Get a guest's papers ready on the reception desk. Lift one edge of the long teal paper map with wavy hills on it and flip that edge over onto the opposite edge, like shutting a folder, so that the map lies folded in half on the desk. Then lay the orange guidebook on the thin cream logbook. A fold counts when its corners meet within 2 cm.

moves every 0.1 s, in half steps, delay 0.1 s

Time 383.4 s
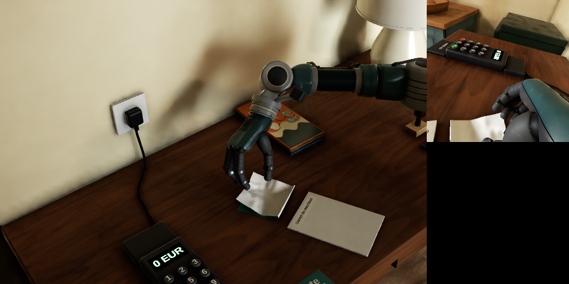C538 R510700466516589457413492451038t516518625i521575625m504569620r488565613l476558598e604664497

R502504500475528486500m500504503r500504503l500503503e513512509
R502506500477528486500m500504503r500504503l500503503
R502504500477530486500r500503503l500503502
R502504500477530486500r500503503l499504502
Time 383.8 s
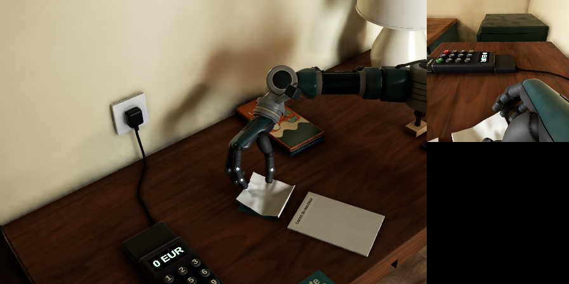C538 R510700466514577437404495473041t516518625i521575625m504574624r488570618l476563603e609667500

R502506502477532488500r500504503l499504502
R504506500479532490500r500504502l499503502
R506508498479532490500l500503502
R506506498481534491500l500503502e532504520
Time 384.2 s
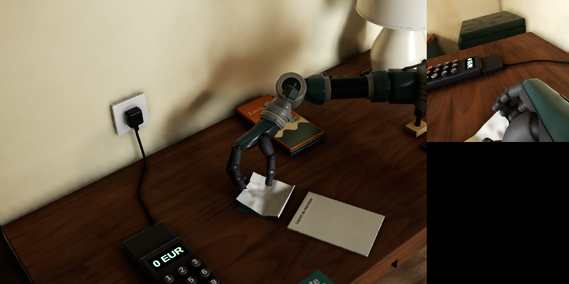C538 R510701466506566425400500492042t516518625i521575625m504575625r488574621l475567605e614669502

R506508498483536491500l500503502
R506508500488538495500l499504502
R506512498494540496500l499504501
R506514498498540498500l499504501
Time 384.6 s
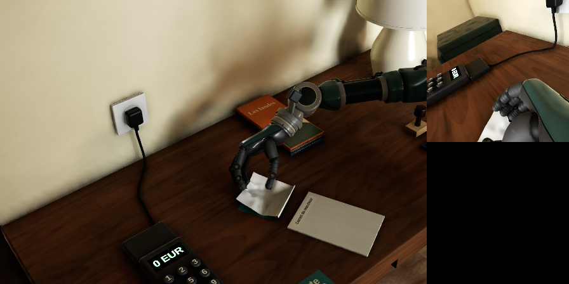C538 R510703466487557418402507520042t516518625i521575625m504575625r488576621l474572608e624668508

R506514496500540500500l499504501e523464516
R508520495500536502500l499504501e517460513
R506524494498528502500e504470506
R506530496498516500500l498504501e496484500
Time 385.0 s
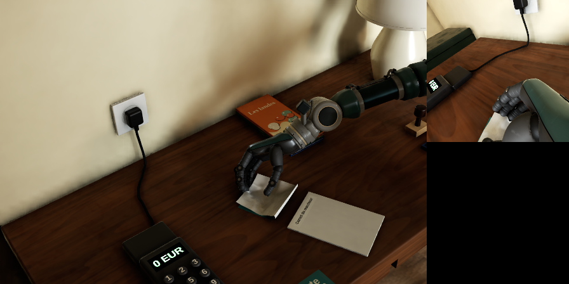C538 R510706466468556424410507543042t516518625i521575625m504575625r488576621l474576609e627662510

R504532496l494503501e496498498
R504534494r499500501l491504501e492506497
Rr497500501l487507501e498510498
Rr495501502l486510500
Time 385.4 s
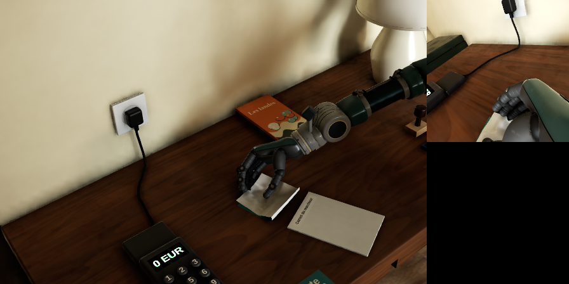C538 R510707467461555426413504549042t516518625i521575625m504575625r490575621l480576609e627659510

R504530494497500492500r495502502l485510500
R504532494r494503501l485509500
Rr494503501l486510499
Rr494504501l488510499
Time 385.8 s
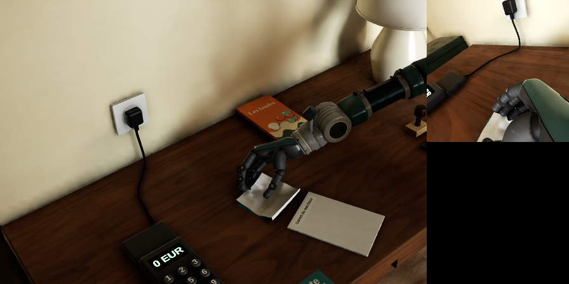C538 R510707467461555427413504549042t516518625i521575625m504575625r488575622l478577609e627659510

Rl490511499
R502530496497500490500r496504500l493512499
R502516496r497504500l495512498
R502504494505500488500r498503500l496512498
R502494494517498481500r499501501l496510498
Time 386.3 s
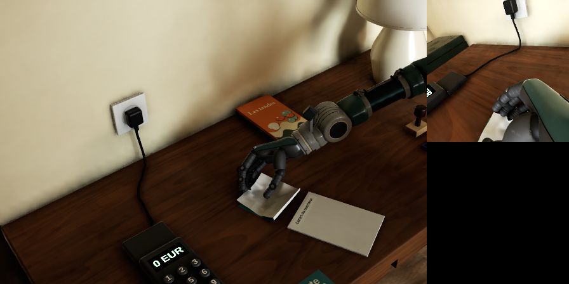C538 R510707466462556427413505549042t516518625i521575625m504575625r486577621l477580609e627659510

R504490494528498478500r501497501l495504500
R507486491534498477500r502493501l497495501
R509486491537498479500r503493500l500491502
R507488491535498479500r501498499l501491501
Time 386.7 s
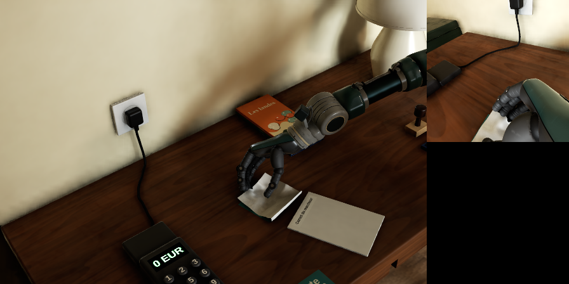C538 R511706466471572437413508549042t516518625i521575625m504575625r487576622l471587608e625654510

R505494492535498479500r500501499
R503494492537496481500r499503500
R501496492537496481500
R501498492537498481500
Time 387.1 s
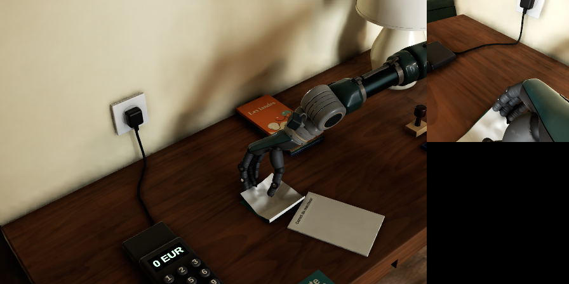C538 R512705466485590460413507549042t516518625i521575625m504575625r488575622l472578609e617648506

R501500492537498481500
R501500490537498483500
R499502490535498483500
R499502492533498486500e459478467
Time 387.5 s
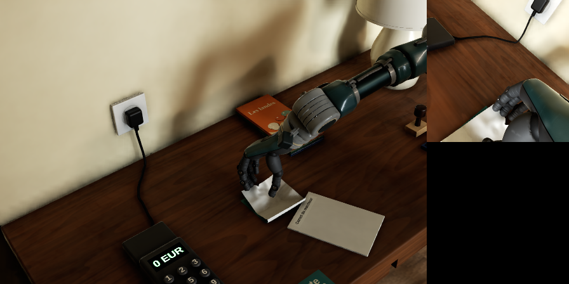C538 R513706466496598480413506549042t516518625i521575625m504575625r488576622l472578609e610644501

R500502494527498488500e464478469
R500502494521498490500
R502502496516500493500
R502500496
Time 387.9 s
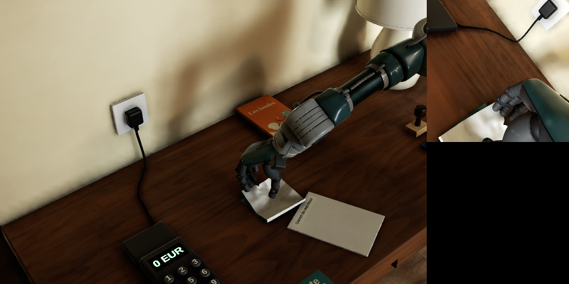C538 R512706466505600499413504549042t516518625i521575625m504575625r488576622l472578609e603640496

hold
hold
hold
R504490498
R504484498500506500500
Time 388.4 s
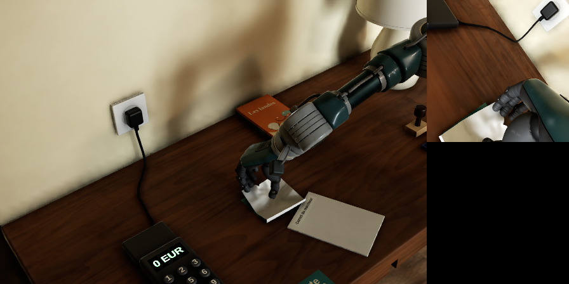C538 R513707466506600503413504550042t516518625i521575625m504575625r488576622l472578609e602640494

R510482497500518502500
R514488495500532502500
R518492497502538502500
R516496497502540504500
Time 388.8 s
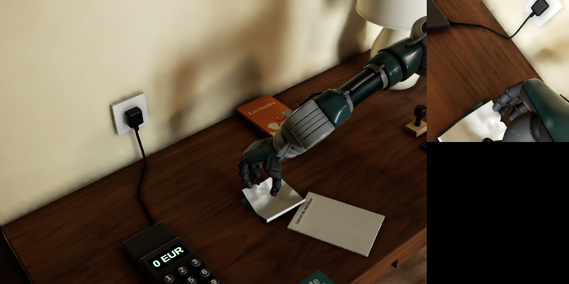C538 R514704466506600502422503562042t516518625i521575625m504575625r488576622l472578609e601639493

R518500497502540504500
R518506497502538502500
R514516497502528500500e485502485
R508524497502516500500
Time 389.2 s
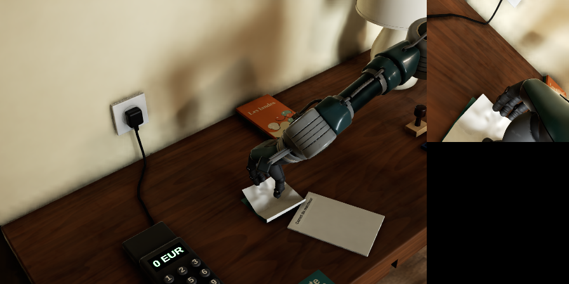C538 R517704466504600502439501579042t516518625i521575625m504575625r488576622l472578609e599639491

R504524498
R502520498500502500500
R502512498
hold
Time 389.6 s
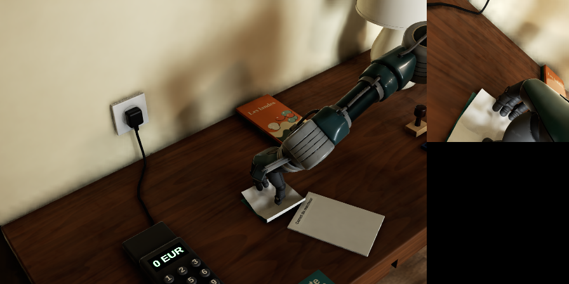C538 R518709465504600503445500583042t516518625i521575625m504575625r488576622l472578609e597640490

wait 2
R502500498
R502504498
R502510498
R502512498
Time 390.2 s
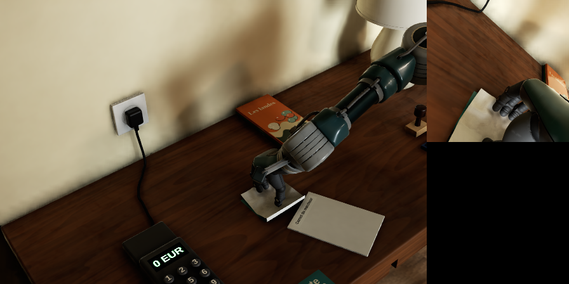C538 R518710465504600502445501583042t516518625i521575625m504575625r488576622l472578609e597641490

R502512498
R502512498
R502498498
Ri500501500
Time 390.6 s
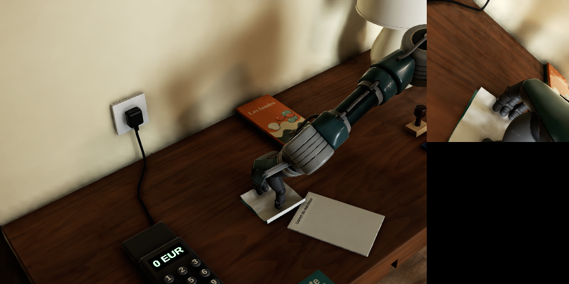C538 R518711465504600502445500583042t515518625i521575625m504575625r488576622l472578609e597642490

hold
hold
hold
hold
R502500498
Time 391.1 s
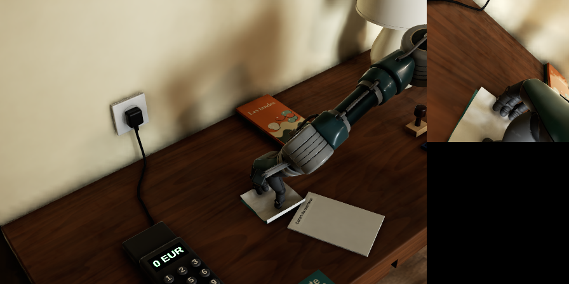C538 R518711465504600502445501583042t516518625i521575625m504575625r488576622l472578609e597642490

R500502498500498500500
R494502498500486502500
R488502501500476502500
R486502503500468500500i500499500
R486502505502468500500
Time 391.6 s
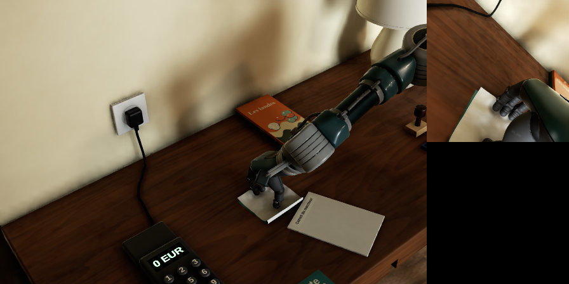C538 R516711466504600503434501575042t515518625i521575625m504575625r488576622l472578609e598642491

R484502505502466500500t500501499
R484502505500468500500i500501500
R486502505500470500500t500503499i500501500
R488502503500474502500t500501500i500502500e511498509
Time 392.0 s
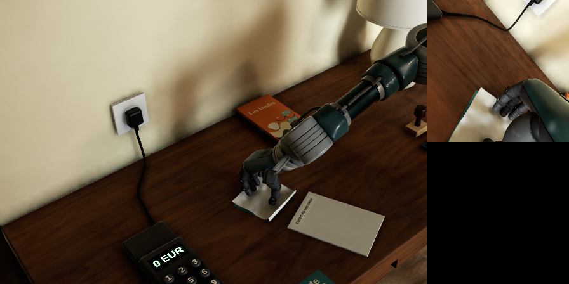C538 R513712467503600503420501561041t515518624i521574625m504575625r488576622l472578609e600643493

R492502501500478502500i500503501
R494502500500484500500
Rt500500501i501503501
Ri501504501
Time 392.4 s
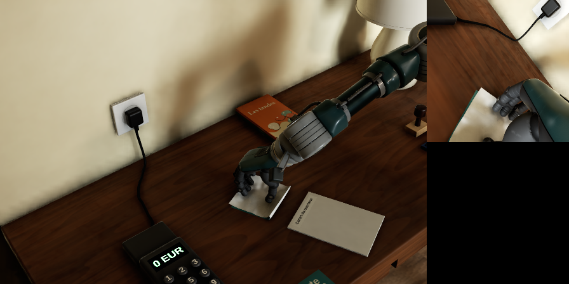C538 R511711468502600504413500549041t515519624i521575626m504575625r487576622l472578609e602642495

hold
Ri501505500
Ri501505499
Rt501508500i500496500m500491500r500491500l500491500
Rt502514499i500490500
Ri499491500
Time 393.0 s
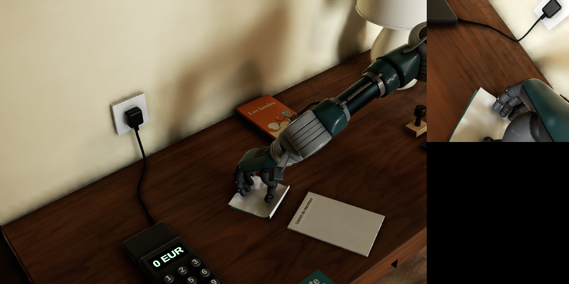C538 R511711467502600504413500549037t515521625i522575626m504571625r487572622l472573609e602642495

Ri499490499
Ri499488498
R504502498i500488498
Ri500490498
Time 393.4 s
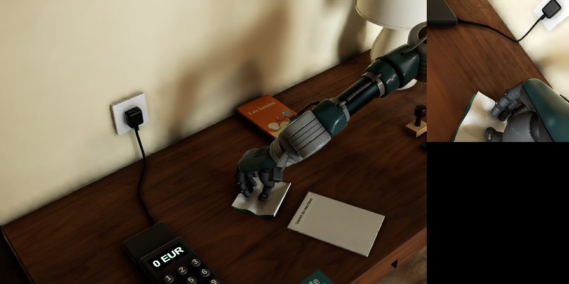C538 R511712468502600504413500549017t517533624i521564625m505566625r488567622l472569609e602642495

Ri500498499
Ri500505501
Ri500508501
hold
